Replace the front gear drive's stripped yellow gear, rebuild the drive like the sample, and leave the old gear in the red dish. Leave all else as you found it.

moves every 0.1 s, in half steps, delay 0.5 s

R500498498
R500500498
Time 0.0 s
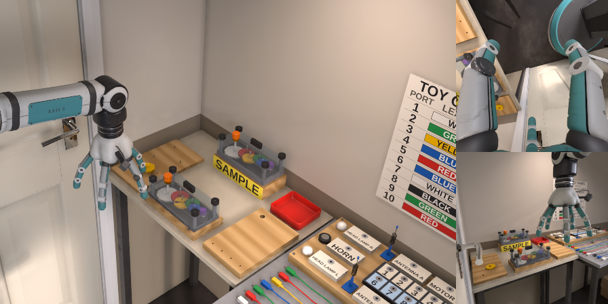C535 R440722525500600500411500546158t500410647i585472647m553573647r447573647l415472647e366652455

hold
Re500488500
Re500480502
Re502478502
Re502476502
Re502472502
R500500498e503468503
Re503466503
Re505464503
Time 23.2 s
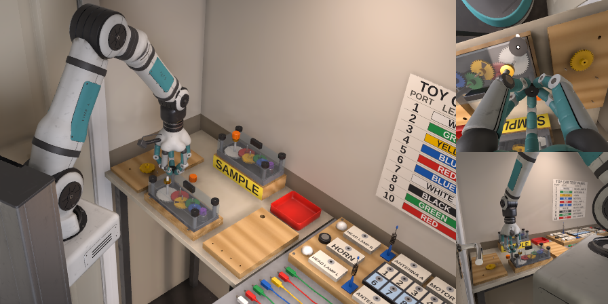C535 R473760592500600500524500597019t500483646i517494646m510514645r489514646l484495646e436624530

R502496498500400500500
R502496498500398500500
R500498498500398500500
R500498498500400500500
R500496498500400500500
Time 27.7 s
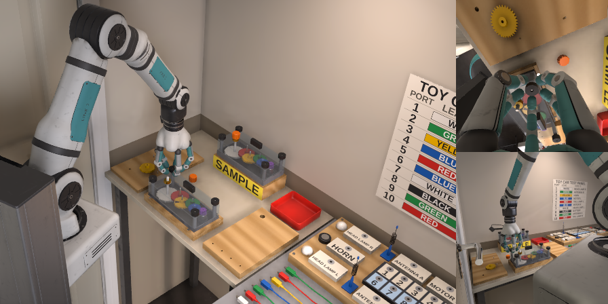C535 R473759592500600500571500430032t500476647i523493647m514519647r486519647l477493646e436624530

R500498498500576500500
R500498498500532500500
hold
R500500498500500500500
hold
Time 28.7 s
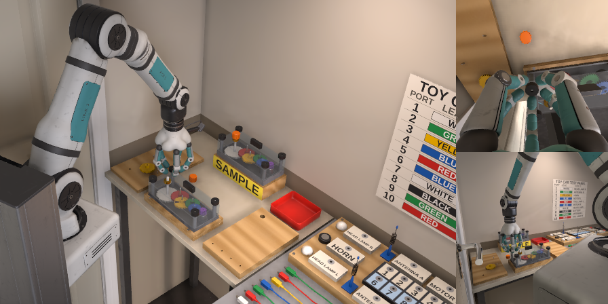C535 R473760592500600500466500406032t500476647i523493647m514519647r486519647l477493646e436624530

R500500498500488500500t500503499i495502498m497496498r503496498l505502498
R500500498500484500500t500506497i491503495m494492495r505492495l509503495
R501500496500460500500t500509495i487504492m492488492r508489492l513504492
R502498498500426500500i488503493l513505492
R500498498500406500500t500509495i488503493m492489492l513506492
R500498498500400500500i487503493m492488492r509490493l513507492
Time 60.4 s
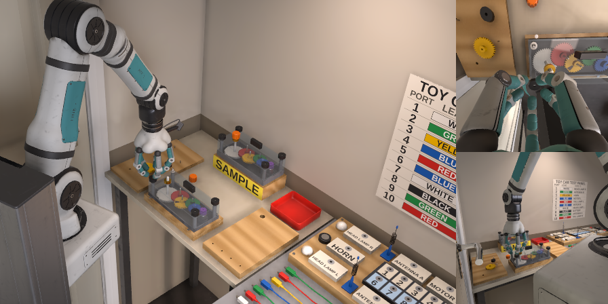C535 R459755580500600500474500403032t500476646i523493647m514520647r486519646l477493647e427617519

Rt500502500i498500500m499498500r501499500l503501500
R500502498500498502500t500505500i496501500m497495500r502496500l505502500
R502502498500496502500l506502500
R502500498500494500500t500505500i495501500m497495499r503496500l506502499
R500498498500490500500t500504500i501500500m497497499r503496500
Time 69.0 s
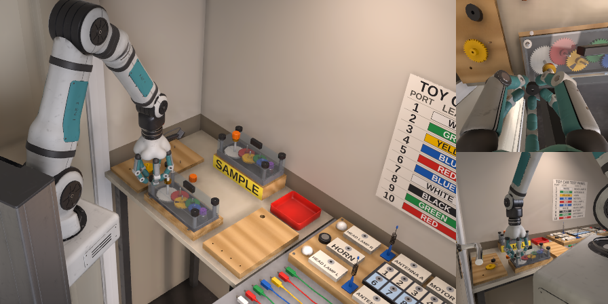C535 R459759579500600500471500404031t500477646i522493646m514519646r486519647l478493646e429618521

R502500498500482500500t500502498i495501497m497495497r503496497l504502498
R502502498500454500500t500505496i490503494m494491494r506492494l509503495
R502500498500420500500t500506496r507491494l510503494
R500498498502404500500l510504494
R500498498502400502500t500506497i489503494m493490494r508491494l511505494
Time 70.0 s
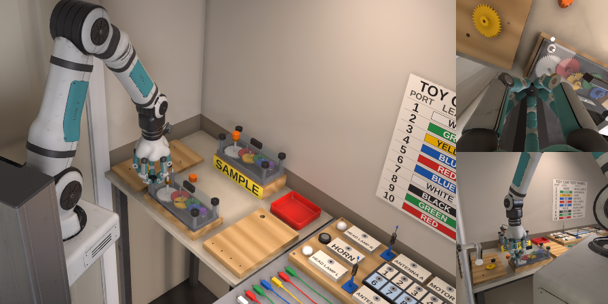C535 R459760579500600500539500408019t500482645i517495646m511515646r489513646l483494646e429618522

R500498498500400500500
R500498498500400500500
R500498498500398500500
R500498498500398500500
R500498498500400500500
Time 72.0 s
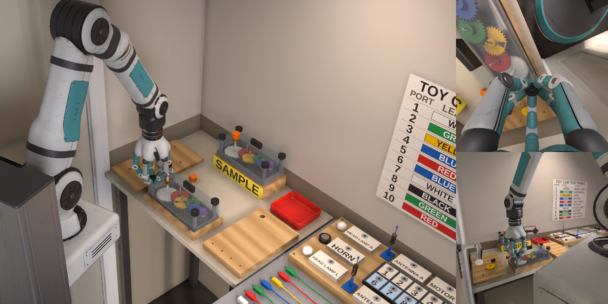C535 R459760579500600500410500543018t500482645i517494646m511514646r490513646l483494646e429618522

R502498498500404500500
R502498498500438500500
R502498498502478500500
Rt500505497i489501494m492491494r507492494l511506493
R499498496500500500500t500503499i491501496m493493496r506493496l509505495
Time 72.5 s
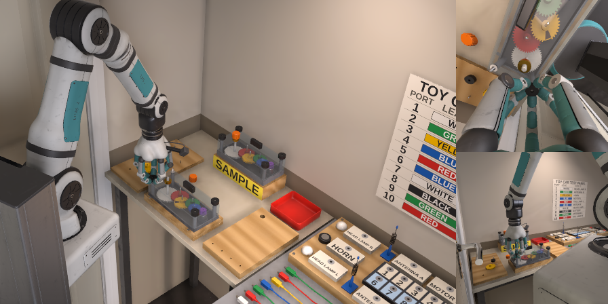C535 R459760579500600500409500459019t500482645i517495646m510514646r490513646l483494646e429618522

hold
Ri493501497m495495497r505495497l507504496
R500498498500502502500t500502499i497500498m498498498r502498498l503502498
R500498498500504502500t500500499i500500499m500500499r500500499l500500499
R500496498500506500500r500501500l499500500
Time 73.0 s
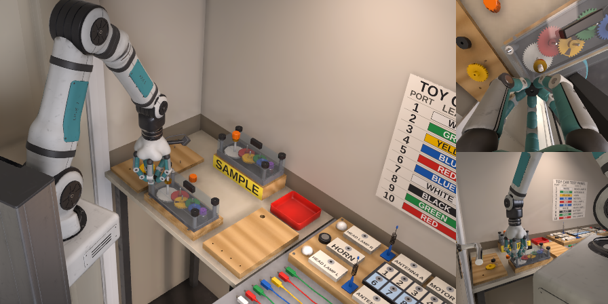C535 R459759579500600500437500422019t500482646i517494646m510514646r490513646l483494646e429618522

R500494498500512500500t500499500i501500500m500501500r500501500
R500496498502546500500t500499500m500501500r499501500l499500500
R500496498502584500500t500497500i502499500m501502500r498502500l498499500
R499498496500600500500
R501500496500602500500
R502500498500604500500i501500500m501502500r499502500l499500500
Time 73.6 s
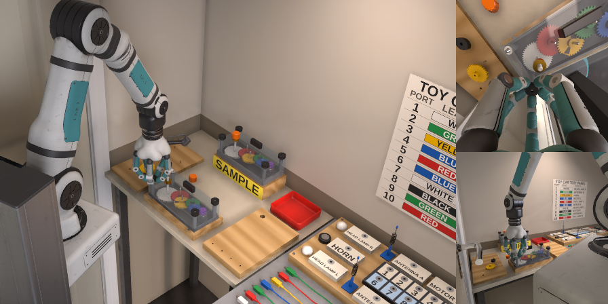C535 R459759579500600500435500424022t500481646i518494646m512515646r489515646l482493646e429618522

R500498498500604500500i502500500r499502500l498500500
R500498498500604500500t500499500r499502500
R500498498500604500500t500499501l498500501
R502498498500604500500i501500501
R502498498500602500500m501501501
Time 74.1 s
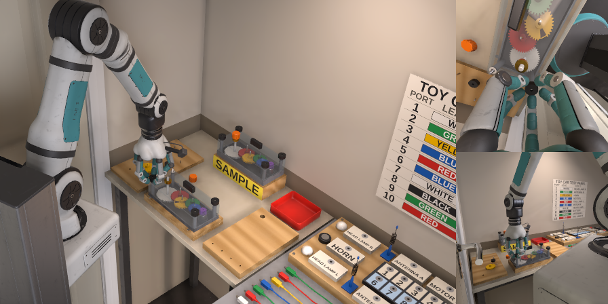C535 R459759579500600500401500487027t500478646i520493646m513517646r488517646l480493646e428618521

R502498498500602500500
R500498498502604500500
R500498498502604500500
R502498498500604502500
R502498498500604502500
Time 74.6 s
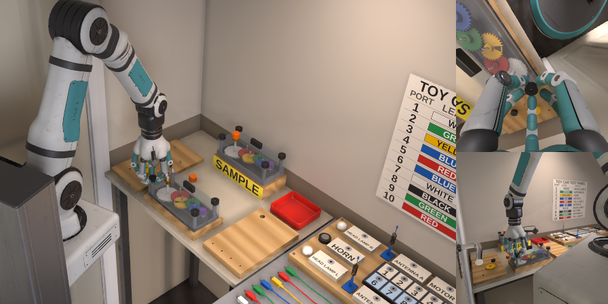C535 R459759579501600500443501582030t500476647i523493646m513519646r487519646l477493647e428618521

R500500498500604500500
R500498498500604500500
R502498498502604500500
R502498498502604500500
R499498496500604500500
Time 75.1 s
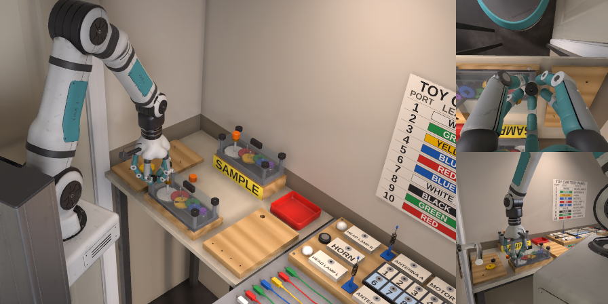C535 R459759579500600500528500596031t500476647i523493647m514520647r487519646l477493647e429618521

R499498496500602500500
R500498498500602500500
R502498498500604500500
R502498498500604500500
R500498498502604500500
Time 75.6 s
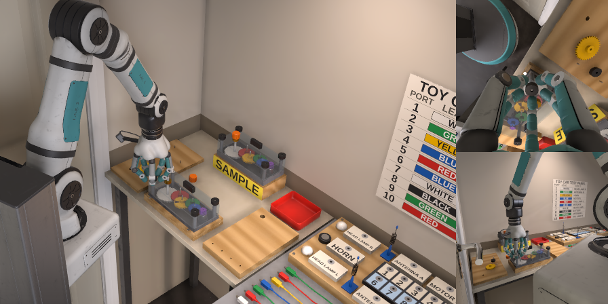C535 R459759579500600500596500528031t500476647i523493647m514520647r487519646l477493647e429618521

R500500498502604500500
R500500498500604500500
R501498496500604500500
R502498498500604500500
R500498498500580500500
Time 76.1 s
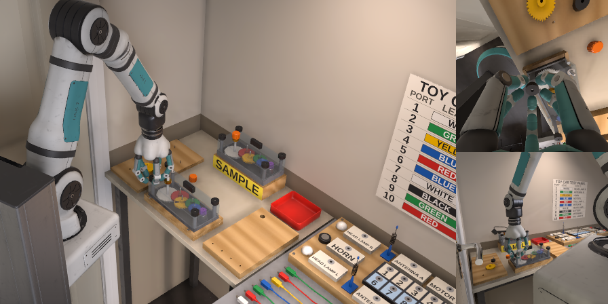C535 R459759579500600499576500435031t500476647i523493647m514519647r487519646l477493647e429618521

R500498498500536500500
R500498498500508500500
hold
hold
R501500496502498500500t500504500i496501500m497496500r501498501l504501500
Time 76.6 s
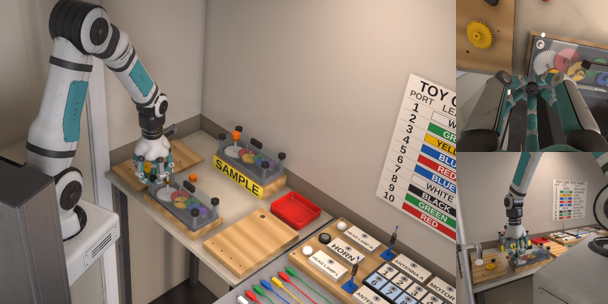C535 R459759579500600500487500401031t500476647i523493647m514519647r487519646l477493647e429618521

R501500496502496500500t500505500i495502500m496495500r502497501l505501500
R502500498500494500500t500505500i495502500r503496501l505501500
R502500498500490500500t500504500i495502500m497496500r503495500l505502500
R502500498500486500500t500503498i495501497m497496497r503496497l504502497
R499500496500478500500t500506496i492502495m495492494r505493494l508503495
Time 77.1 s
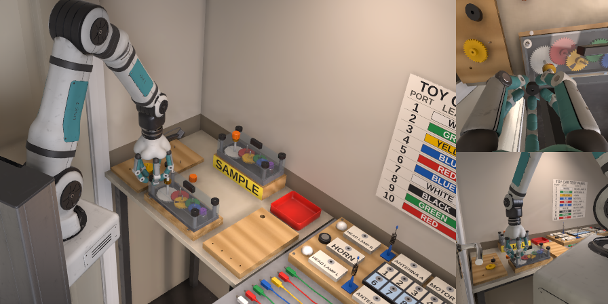C535 R459759579500600500471500404031t500477647i522493647m514519647r487519646l477493647e429618521

R500500498500448500500t500507496i491503494m495491494r506493494l509503494
R502498498500416500500
R502498498500402500500t500507496i491503495m495491494r506492495l509503495
R500498498500398502500t500508496i490503494m494489494r507491494l511504494
R500498498500398502500t500509495i488503493m493488493r508490493l512504493
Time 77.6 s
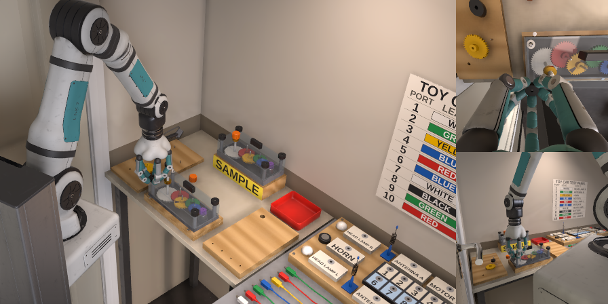C535 R459759579500600500483500401020t500482646i517495646m510515646r489515646l483494646e429618522

R502498498500400500500
R502496498500400500500
R500496498500398500500i489504494m494488493
R500498498500398500500
R502496498500400500500
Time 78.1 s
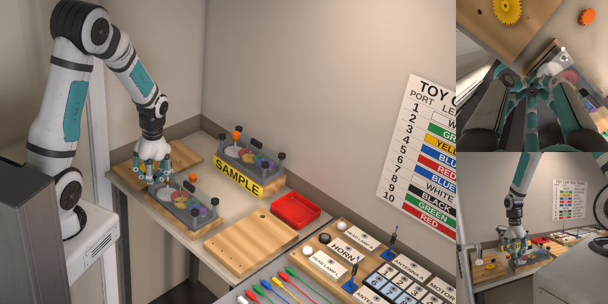C535 R459760579499600500567500425019t500482646i516495645m509514646r489515646l483495646e429618522

R502496498500400500500
R502498498500400500500
R500498498500398502500
R500496498500398502500
R502496498500400500500
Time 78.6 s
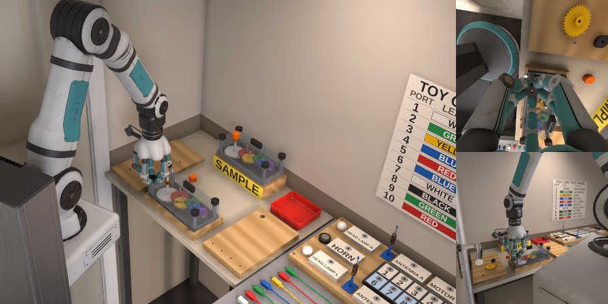C535 R459760579500600499600500503019t500482646i516495645m510514646r489515646l484494646e429618522

R502496498500400500500
R500498498500398500500
R500498498502398500500
R502496498502400500500
R502496498500400500500
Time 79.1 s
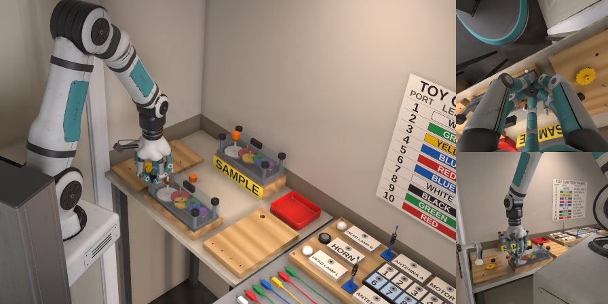C535 R459759579500600499546501589019t500482646i516495646m510514646r490515646l484494645e429618522

R500496498500400500500
R500498498500398500500
R502496498500398500500t500510495r506490494
R502496498500400500500
R499496496500400500500
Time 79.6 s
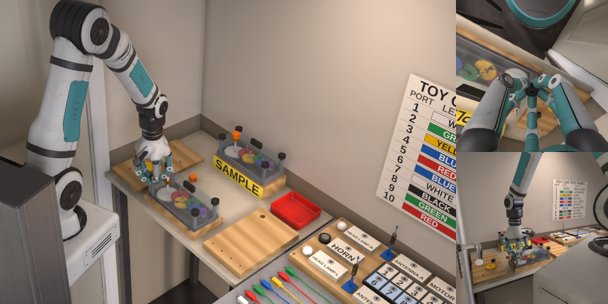C535 R459759579500600500462500593019t500482646i516495646m510514646r490515646l484494645e429618522

R499498496502398500500
R500496498502398500500
R502496498500400500500
R502496498500400500500
R500496498500408500500
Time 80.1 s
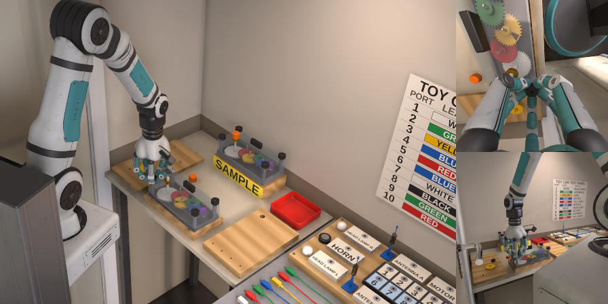C535 R459759579500600500402500522019t500482646i516495645m510514646r489515646l484494645e429618522

R500498498500446500500m495487493
hold
Rt500508496i491504495m496489494r505492496l510504495
Rt500507497i493503496m497491495r504494497l507503496
Rt500505498i495502498m498494497r503496498l505502498
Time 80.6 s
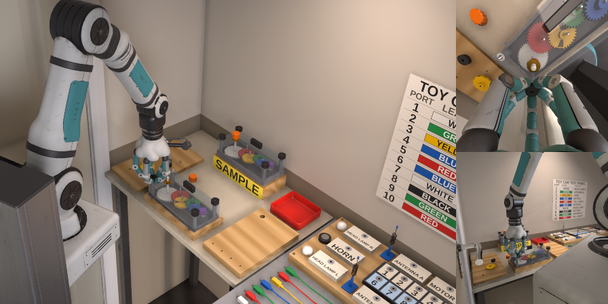C535 R459759579500600500426500433019t500482646i516495646m510514646r489515646l484494645e429618521

Rt500501499i498501499m499498499r501498499l502500499
R499496496500504500500t500500499i500500499m500499500r500500499l500499500
R499496496500508500500t500499500i500500499m500500499
R500496498500518500500i500500499m500500499r499500500l499500500
R500496498502552500500t500499500i501500500m501501500r499501500
R500496498502586500500t500497499i503500500m502503500r498503500l497499499
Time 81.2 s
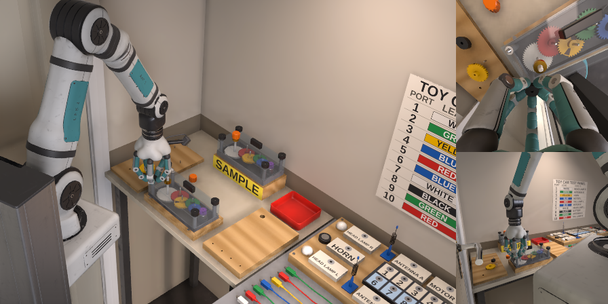C535 R459759579500600500437500422020t500482646i517494646m510514646r489515646l483495646e429618522

R499498496500602500500r498502500
R500500498500604500500t500498500r499501500
R500500498500604500500i501499500m501502500r499501500l498499500
R502498498500604500500t500499501i501499500l498500501
R502498498500604500500i502499501r499501501
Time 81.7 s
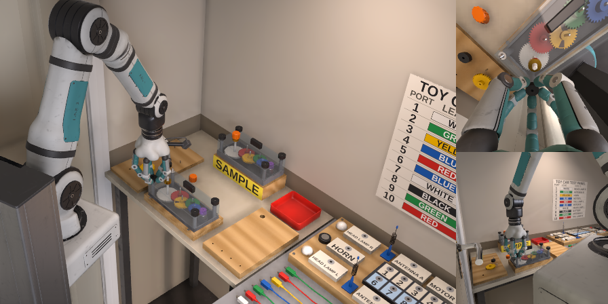C535 R459759579500600501417501444024t500480646i519493646m512516646r488516646l481494646e428618521

R500498498500604500500l499500501
R500498498500604500500
R502498498502602500500
R501498496502602500500
R501498496500604502500m501501501
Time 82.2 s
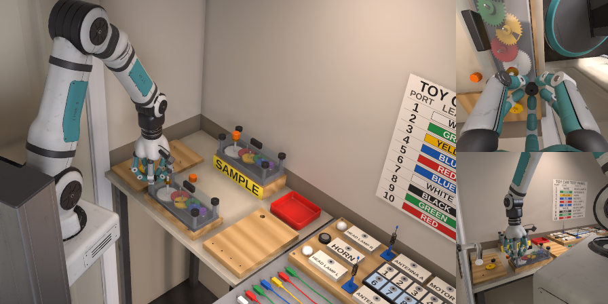C535 R459759579501600500408501539030t500477646i521493646m513519646r486518646l478493646e428618521

R500498498500604502500
R500498498500604500500
R500498498500604500500
R502498498500604500500
R502498498500604500500
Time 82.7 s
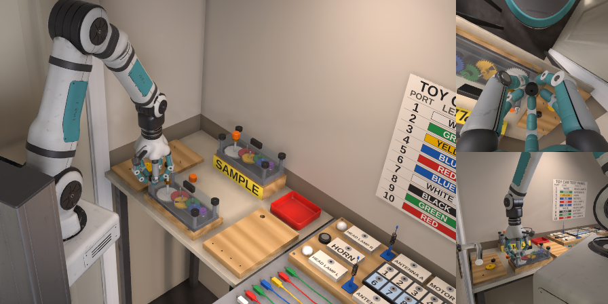C535 R459759579501600500482500598031t500477646i523492647m514519646r486519647l477493646e428618521

R500498498500604500500
R500500498502604500500
R502500498502604500500
R502498498500602500500
R500496498500602500500
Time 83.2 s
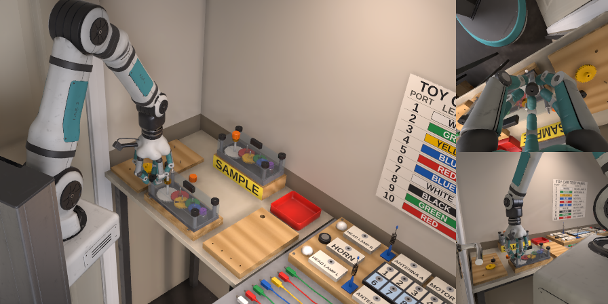C535 R459759579500600499580500560032t500476647i523492647m514520647r486519647l477493646e429618521

R500498498500604500500
R499498496500604500500
R501498496500604500500
R502498498500604500500
R500498498502604500500
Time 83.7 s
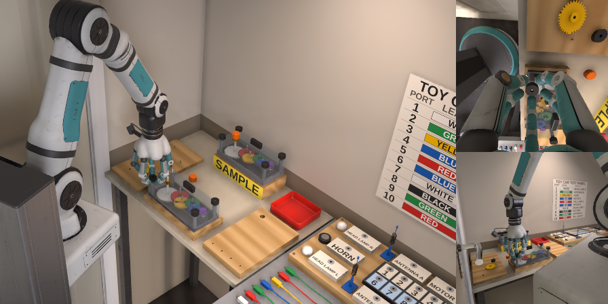C535 R459759579500600500594500467032t500476647i523492647m514520647r486519647l477493646e429618521

R500498498502604500500
R500498498500602500500
R502500498500572500500
R502500498500530500500
R499498496
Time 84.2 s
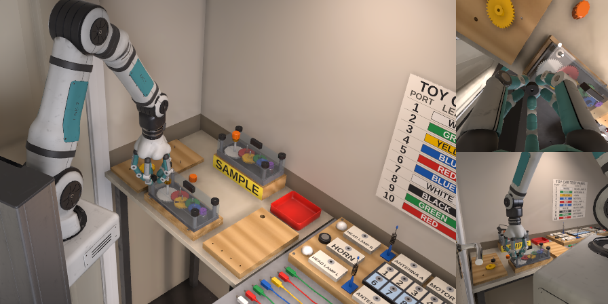C535 R459759579500600500532500405032t500476647i523492647m514519647r486519647l477493646e429618521

hold
hold
R502500498500496500500i499501500m499499500r501499500
Rt500504500i496502500m497496500r503496500l504501500
R502500498500494500500t500505500i495502500r504496500
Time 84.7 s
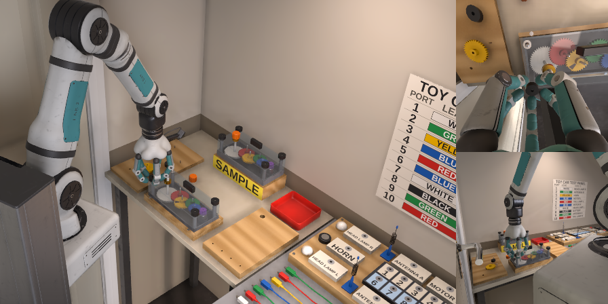C535 R459759579500600500470500404032t500476647i523492647m514519647r486519647l477493646e429618521

R500500498500490500500t500505500i495502500m496495500r504496500l505501500
R502500498500486500500t500504500i495501500r503497500l505501500
R502500498500478500500t500502499i496501498m497496498r502496498l503501499
R500500498500448500500t500505497i492502495m495493495r505493495l507503496
R500500498500416500500t500507496i489503494m494491494r508491493l510504494
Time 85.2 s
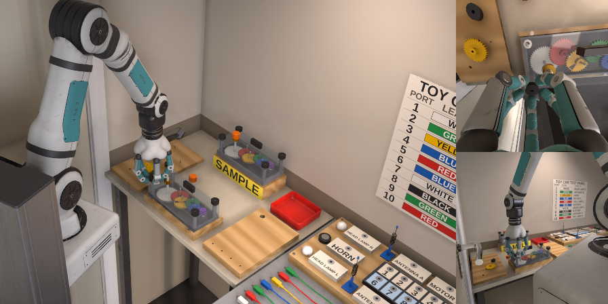C535 R459759579500600500474500404025t500480647i520494647m512517647r488516647l480494647e429618521

R500498498500402500500t500507496i489503494m494491494l510504494
R500498498500398500500t500508495i487503493m493490493r508490493l511504493
R500498498500398502500t500509495i486503492m492489492r509489492l513504492
R502496498500400502500
R500496498502400500500i486502492
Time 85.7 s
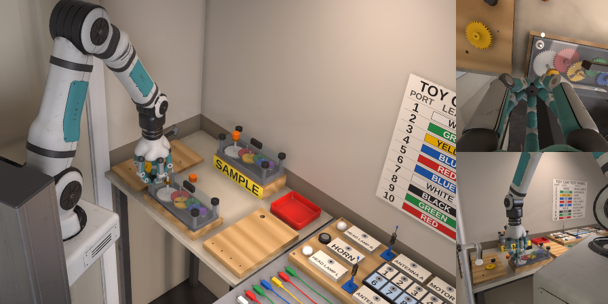C535 R459759579500600500505500400019t500482646i518495646m510514646r489514646l483494646e429618522

R500496498502398500500l512504493
R500496498500398500500
R500496498500400500500
R500496498500400500500
R500496498500400500500
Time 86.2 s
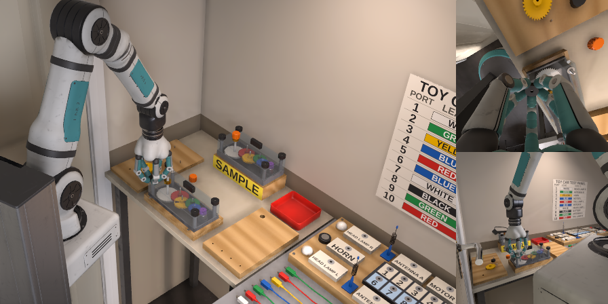C535 R459759579500600500585500447018t500483646i517496646m510514646r490513646l483495645e429618522

R500496498500398500500r510490492l513503493
R502496498500398500500
R502496498500400500500
R500496498500400500500
R500498498500398500500
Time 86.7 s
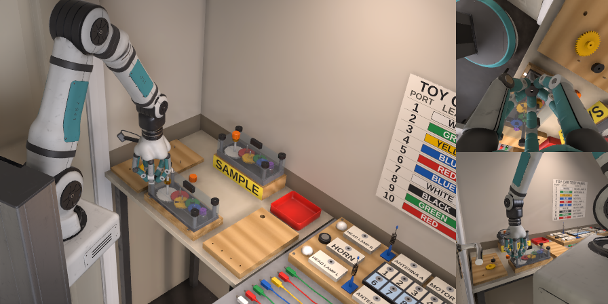C535 R459759579500600500592500540018t500483645i517495646m510514646r490513646l483495646e429618521

R500498498500398500500i486501492m493490493
R500496498500400500500
R502496498500400500500
R502496498500400500500
R502496498500398500500
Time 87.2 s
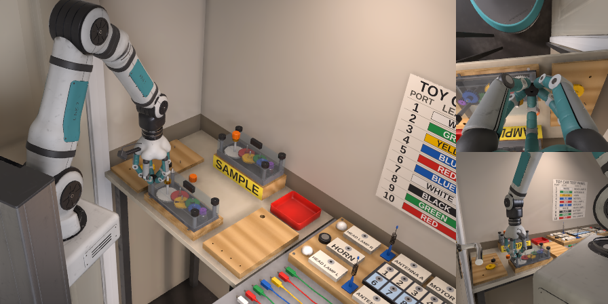C535 R459759579500600500509500600018t500483646i517495646m510514646r490513646l483494646e429618521

R500496498500398500500
R500498498500400500500
R502498498502400500500
R502496498502398500500
R501496496500398500500
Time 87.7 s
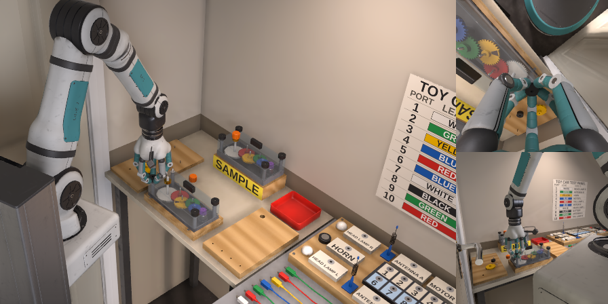C535 R459759579500600500423500564018t500482646i517495646m510513646r490513646l483494645e429618521

R499496496500400500500
R500496498500400500500
R500496498500408500500
R502498498500446500500
hold
